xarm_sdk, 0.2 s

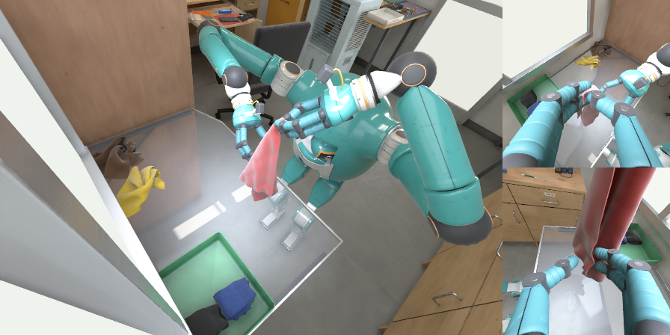R 434 -43 1055, 28 80 -54, 96 -19 23, 22, tips 0 -20 146, 12 19 146, -12 19 147. L 464 27 1237, 49 -59 -64, -79 -62 -3, 0, tips 0 4 145, 12 -1 147, -12 0 146. Base. Camera 814 227 1574, -50 -38 -78, -71 69 12
right.set_servo_cartesian([433.9, -42.9, 1055.1, 156.9, -54.4, 98.0])
right.set_gripper_position(150)
right.move_thumb(0.0, -20.1, 145.7)
right.move_index(11.5, 19.1, 146.3)
right.move_middle(-11.5, 19.3, 146.5)
left.set_servo_cartesian([463.6, 27.2, 1237.5, -177.2, -49.9, -54.1])
left.set_gripper_position(0)
left.move_thumb(0.0, 4.0, 145.4)
left.move_index(11.5, -0.7, 146.7)
left.move_middle(-11.5, 0.3, 146.0)
base.move(0.0, 0.0, 0.0)

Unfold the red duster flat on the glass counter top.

right.set_servo_cartesian([434.3, -42.0, 1054.9, 156.9, -54.4, 98.0])
right.set_gripper_position(154)
right.move_thumb(0.0, -20.4, 145.8)
right.move_index(11.5, 19.5, 146.4)
right.move_middle(-11.5, 19.7, 146.6)
left.set_servo_cartesian([463.6, 27.3, 1237.6, -177.3, -49.9, -54.0])
left.move_thumb(0.0, -19.3, 130.8)
left.move_index(11.5, 17.9, 135.9)
left.move_middle(-11.5, 17.2, 136.1)
